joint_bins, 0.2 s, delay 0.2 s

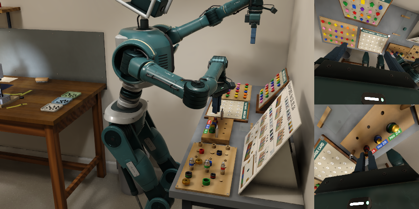R joints 75 28 -79 115 -100 99 -66, 371 -67 79, 0 -1 -100, -49 -87 1, 11. L joints 114 36 -83 74 -76 115 -137, 501 226 343, 0 0 -100, 0 -100 0, 110. Torso joints 394. Base. Camera 500 -1527 655, -25 90 -36, 97 26 -1

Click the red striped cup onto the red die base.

127 128 127 128 126 127 128 15 128 128 128 128 128 128 128 255 128 128 128 128
